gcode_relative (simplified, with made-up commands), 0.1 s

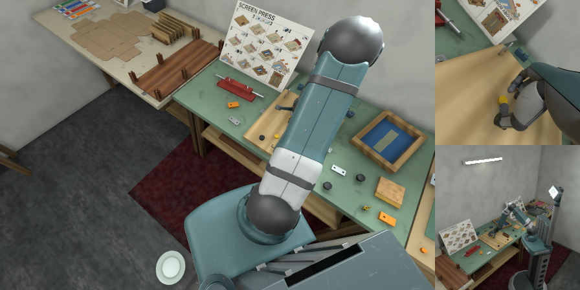R 429 -380 11, 1 0 -100, 67 -74 1, 15, tips 17 26 107, 17 68 108, 6 44 74. Base. Camera 0 153 765, 47 -18 -86, -35 -94 0

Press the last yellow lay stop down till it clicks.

G91 G1 X0.0 Y0.0 Z0.0 A0.0 B0.0 C0.0 S15.6
